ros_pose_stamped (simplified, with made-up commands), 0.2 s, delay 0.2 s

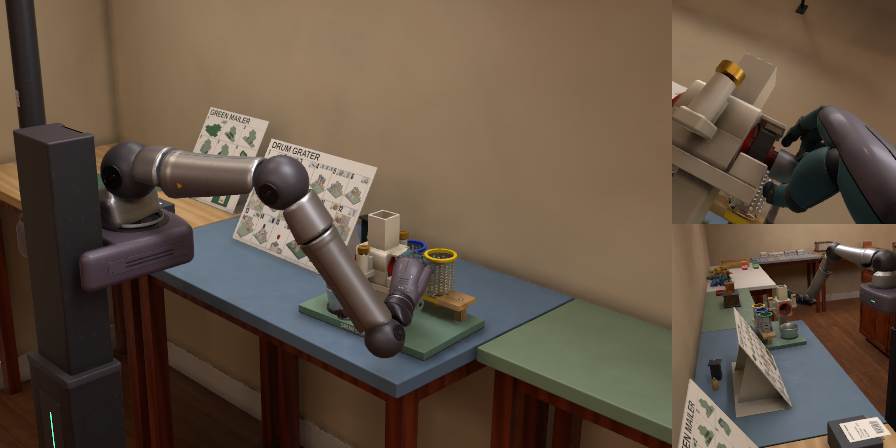R 490 -374 1041, 85 42 -32, 30 10 95, 31, tips 15 15 125, 15 78 126, 6 44 73, -10 40 65, -22 40 58. Base. Camera -859 -1553 1759, 65 68 -32, 72 -69 0
pose: {position: {x: 0.4905, y: -0.3739, z: 1.0410}, orientation: {x: 0.444, y: 0.679, z: 0.502, w: 0.297}}
gripper: {position: 0.0311}
thumb: {thumb_x: 0.0152, thumb_y: 0.0149, thumb_z: 0.1246}
index: {index_x: 0.0147, index_y: 0.0784, index_z: 0.1258}
middle: {middle_x: 0.0062, middle_y: 0.0436, middle_z: 0.0734}
ring: {ring_x: -0.0099, ring_y: 0.0402, ring_z: 0.0648}
little: {little_x: -0.0217, little_y: 0.0396, little_z: 0.0578}
base: {forward: 0.0000, left: 0.0000, turn_left: 0.000}

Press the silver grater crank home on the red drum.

pose: {position: {x: 0.4740, y: -0.3813, z: 1.0470}, orientation: {x: 0.444, y: 0.679, z: 0.502, w: 0.297}}
gripper: {position: 0.0310}
thumb: {thumb_x: 0.0152, thumb_y: 0.0150, thumb_z: 0.1246}
index: {index_x: 0.0147, index_y: 0.0782, index_z: 0.1258}
middle: {middle_x: 0.0062, middle_y: 0.0437, middle_z: 0.0737}
ring: {ring_x: -0.0099, ring_y: 0.0400, ring_z: 0.0654}
little: {little_x: -0.0208, little_y: 0.0395, little_z: 0.0593}
base: {forward: 0.0000, left: 0.0001, turn_left: 0.000}
